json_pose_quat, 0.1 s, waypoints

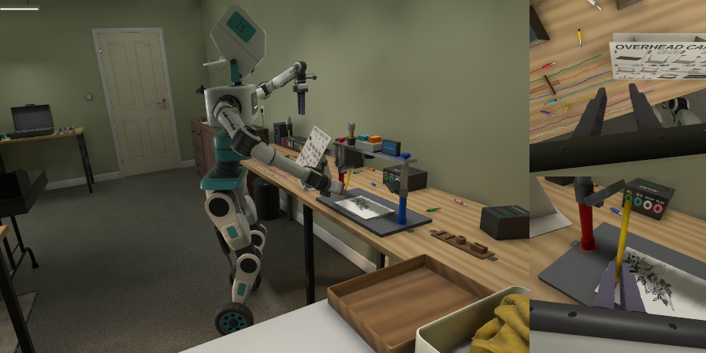R 536 -236 54, 54 68 -50, 79 -62 0, 8. L 370 400 337, 0 0 -100, 29 -96 0, 39. Base. Camera 360 -1639 576, -11 95 -29, 99 10 -7
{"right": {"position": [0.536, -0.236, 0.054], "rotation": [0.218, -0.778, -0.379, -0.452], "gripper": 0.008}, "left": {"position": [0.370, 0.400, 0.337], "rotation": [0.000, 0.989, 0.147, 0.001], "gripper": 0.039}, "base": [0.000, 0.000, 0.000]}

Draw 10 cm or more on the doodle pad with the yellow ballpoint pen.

{"right": {"position": [0.536, -0.235, 0.047], "rotation": [0.218, -0.776, -0.381, -0.452], "gripper": 0.000}, "left": {"position": [0.371, 0.400, 0.337]}, "base": [0.000, 0.000, -0.001]}
